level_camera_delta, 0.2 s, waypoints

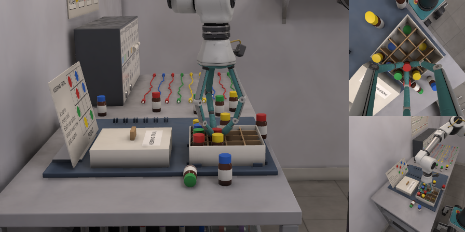R 86 326 1131, 0 100 0, 23 0 -97, 21, tips 0 -17 199, 16 7 199, -14 8 199. Base. Camera 403, -1 25 97, 100 2 0

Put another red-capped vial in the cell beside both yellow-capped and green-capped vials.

R499501500500500499499t500500500i500500500m500500500
